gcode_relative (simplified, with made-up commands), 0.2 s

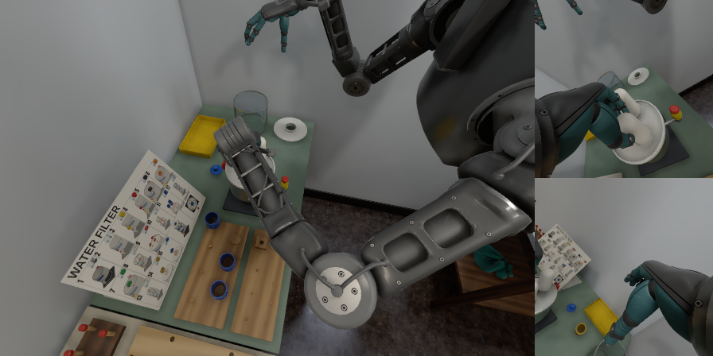R 509 -244 1254, 24 9 -97, 91 33 25, 96, tips 15 -12 123, 21 106 124, 4 106 125, -13 107 122. L 488 59 1055, 0 1 -100, -3 100 1, 38, tips 15 -20 124, 24 -73 126, 6 -73 125, -10 -41 57. Base. Camera 374 519 1638, 8 -56 -82, -98 -19 3

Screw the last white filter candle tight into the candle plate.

T2 G91 G1 X-0.3 Y-0.4 Z0.4 A-0.5 B-0.3 C-22.9 S22.8
